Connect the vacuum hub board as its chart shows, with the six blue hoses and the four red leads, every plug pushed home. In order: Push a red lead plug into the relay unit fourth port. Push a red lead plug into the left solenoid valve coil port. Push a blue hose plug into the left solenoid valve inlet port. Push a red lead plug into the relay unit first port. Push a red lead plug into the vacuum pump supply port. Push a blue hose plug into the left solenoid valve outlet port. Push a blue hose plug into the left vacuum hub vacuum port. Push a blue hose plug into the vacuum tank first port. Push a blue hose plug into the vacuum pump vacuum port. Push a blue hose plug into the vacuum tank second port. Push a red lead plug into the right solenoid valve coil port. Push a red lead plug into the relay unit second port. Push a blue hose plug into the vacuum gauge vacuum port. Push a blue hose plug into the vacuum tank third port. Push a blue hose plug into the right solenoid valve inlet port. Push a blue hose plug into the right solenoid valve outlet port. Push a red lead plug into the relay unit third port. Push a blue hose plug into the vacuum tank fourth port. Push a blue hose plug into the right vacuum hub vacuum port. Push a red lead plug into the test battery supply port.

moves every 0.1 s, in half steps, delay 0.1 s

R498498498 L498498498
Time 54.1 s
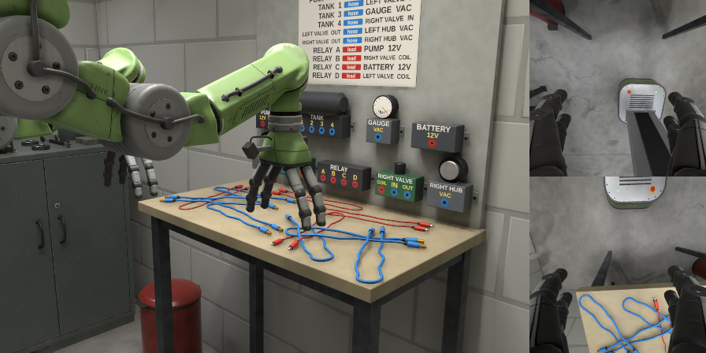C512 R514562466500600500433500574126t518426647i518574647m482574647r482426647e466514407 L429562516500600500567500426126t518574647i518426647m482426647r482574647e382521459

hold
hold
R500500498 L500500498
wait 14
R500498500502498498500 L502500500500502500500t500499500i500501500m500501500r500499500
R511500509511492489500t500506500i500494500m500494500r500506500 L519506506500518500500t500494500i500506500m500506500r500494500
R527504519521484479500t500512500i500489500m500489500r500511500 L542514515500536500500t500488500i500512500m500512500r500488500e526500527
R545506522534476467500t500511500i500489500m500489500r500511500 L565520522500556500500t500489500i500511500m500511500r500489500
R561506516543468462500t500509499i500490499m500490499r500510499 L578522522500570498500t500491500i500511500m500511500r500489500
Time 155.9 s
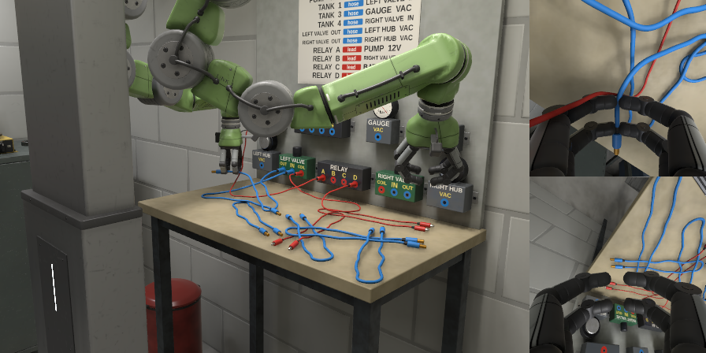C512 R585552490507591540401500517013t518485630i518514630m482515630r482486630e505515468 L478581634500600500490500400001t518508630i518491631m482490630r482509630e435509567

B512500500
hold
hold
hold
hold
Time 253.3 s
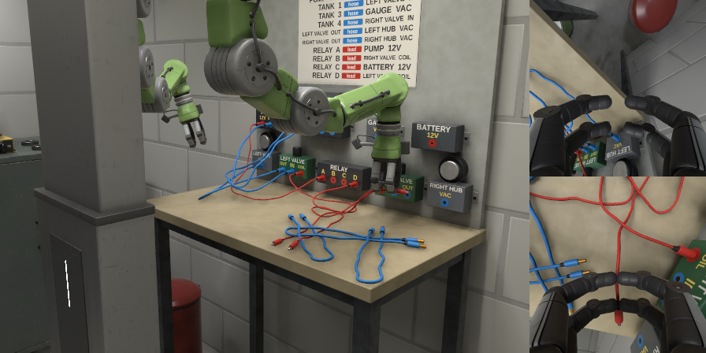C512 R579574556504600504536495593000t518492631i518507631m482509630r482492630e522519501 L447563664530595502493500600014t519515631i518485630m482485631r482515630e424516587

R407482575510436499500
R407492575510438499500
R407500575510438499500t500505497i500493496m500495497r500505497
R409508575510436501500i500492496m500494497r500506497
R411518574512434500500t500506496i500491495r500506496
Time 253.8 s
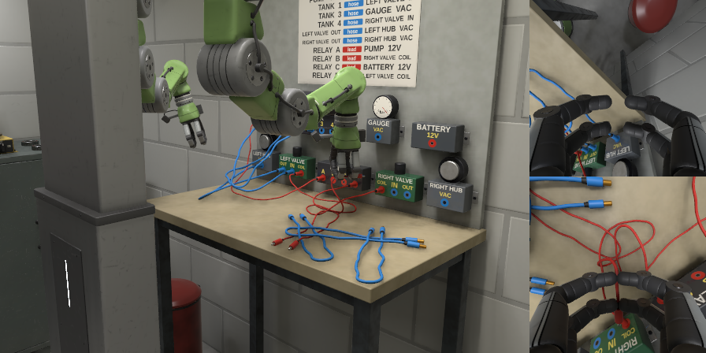C512 R554571576501599513481487597000t518492631i518507631m482509630r482492630e512520503 L447563665530595502493500600014t519515631i518485630m482485631r482515630e424516587

R417530576512432502500i500490494m500493496r500507496
R435546573510434503500t500507496i500489494m500492496r500508496
R463550568508442503500t500508495i500489493m500491495r500509495
R497540557504464503500i500488493
R522522542504484501500t500509494i500487492m500490494r500510494
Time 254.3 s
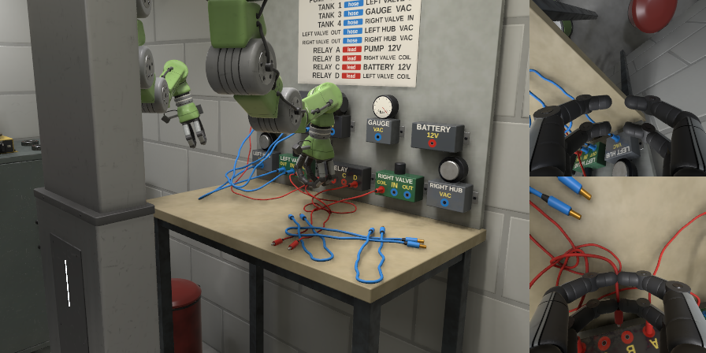C512 R537581595490598518433480571000t518493631i518507631m482508630r482492630e510519512 L447563665530595502493500600014t519515631i518485630m482485631r482515630e425516587

R521508519i500486491m500489493r500511493
R508502501t500510494m500488493r500512493
Rt500510493i500485490m500487492r500513492
Rm500488492e505482505
Rt500509494i500486492m500489494r500511494
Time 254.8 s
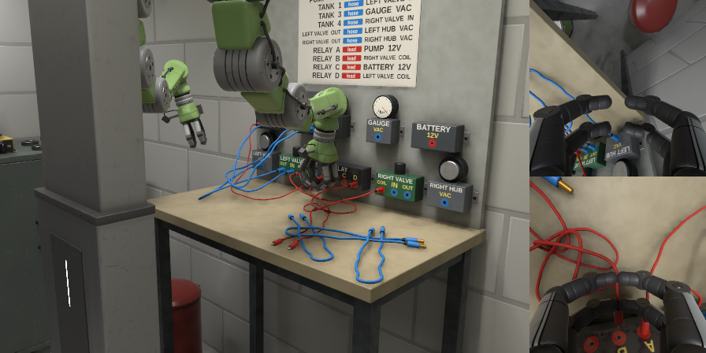C512 R540583599489598519430479569000t519493631i518507631m482508630r482492630e513517518 L447563665530595502493500600014t519515631i518485630m482485631r482515630e424516587

hold
hold
hold
Ri500486491
R502498498
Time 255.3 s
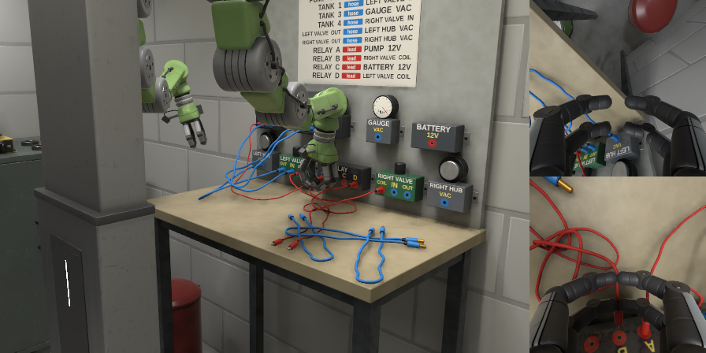C512 R540583599489598519430479569000t519492632i518507632m482508630r482492630e513517518 L447563665530595502493500600014t519515631i518485630m482485631r482515630e424516587

R507498505
R513498510500502500500
R516496514
R516498512
R513498510
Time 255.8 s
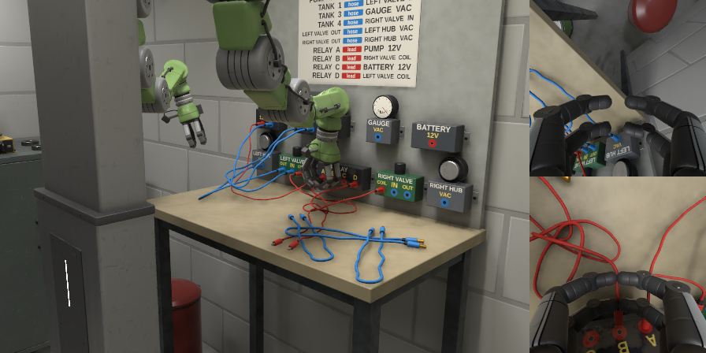C512 R543583602489598518431479569000t519493632i518507632m482508630r482492630e515515520 L447563665530595502493500600014t519515631i518485630m482485631r482515630e424516587

R511498507
R509496505502500498500
R506494503505500495500
Rt500511492i500484489m500487491r500513491
Rt500513491i500482487m500484489r500516489
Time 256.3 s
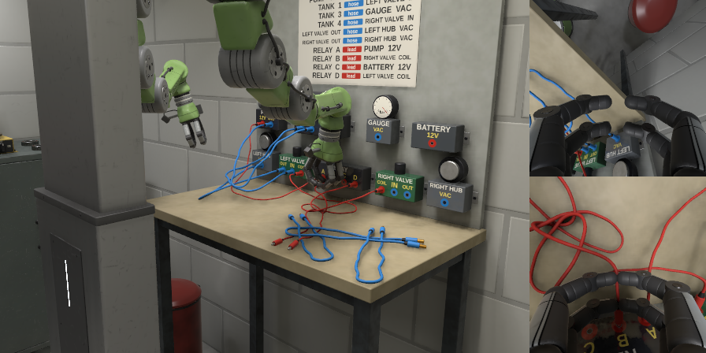C512 R545583604491598520431479569000t519493632i518507631m482508630r482492630e516514522 L447563664530595502493500600014t519515631i518485630m482485631r482515630e424516587

Rt500514490i500479485m500482488r500518488
Rt500516489i500477483m500480486r500520486
Rt500517487i500475480m500477483r500523483
Rt500518486i500474479m500477482
R504494501
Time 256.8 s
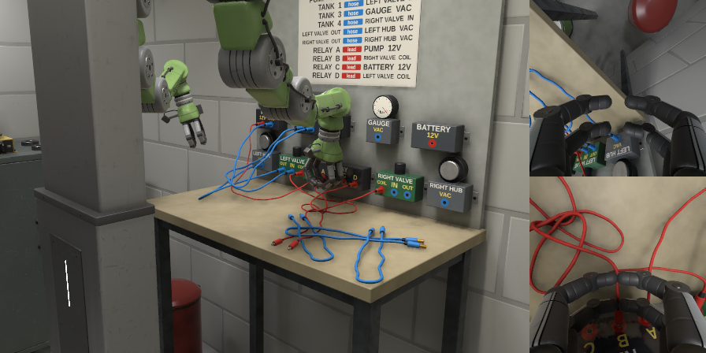C512 R545583604491597520431479569000t519493631i518507631m482508630r482492630e516514522 L447563665530595502493500600014t519515631i518485630m482485631r482515630e424516587

R509488505503500496500
R511484509505500495500t500517487i500475481m500478484r500522484
R516482512t500514489i500478484m500481487r500519487
R520482515t500512491i500481487m500485490r500515490
R522484517i500481488
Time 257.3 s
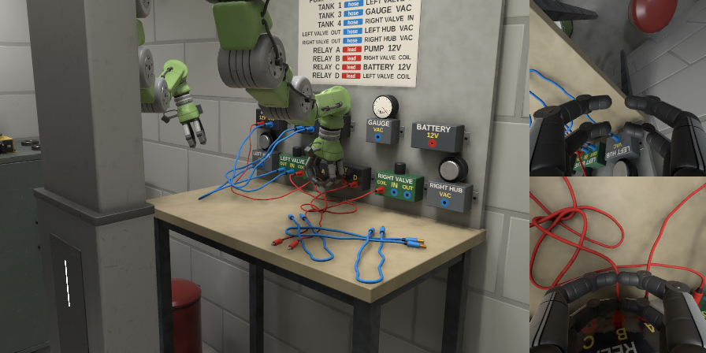C512 R546582605491597521431479569000t519493632i518507631m482508631r482492631e516514522 L447563664530595502493500600014t519515631i518485630m482485631r482515630e424516587

R527482519503500496500i500481487m500484489r500516489
R531480524t500513490i500480486m500483488r500517488
R534478526t500514490r500518488
R527482521i500479485m500482487r500518487
R518488512t500515489i500478484m500481486r500519486
